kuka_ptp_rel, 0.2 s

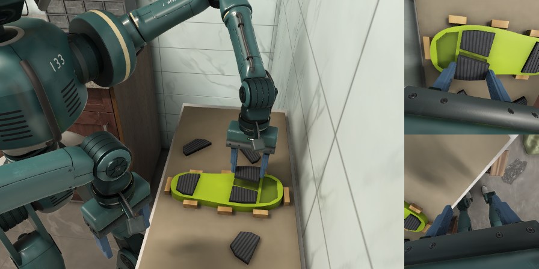R joints 107 19 -105 107 -76 76 85, 388 -23 122, 0 0 -100, -3 -100 0, 77. L joints -47 128 29 108 111 -55 -28, 439 306 80, 5 -9 -99, -89 -45 0, 59. Torso joints 435. Base. Camera 745 -205 683, -51 57 -64, 75 66 -1

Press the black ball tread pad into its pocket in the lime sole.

L: PTP_REL {A1 -0.10, A2 0.13, A3 0.03, A4 0.00, A5 0.01, A6 0.11, A7 0.10}
L: GRIP(52.5)
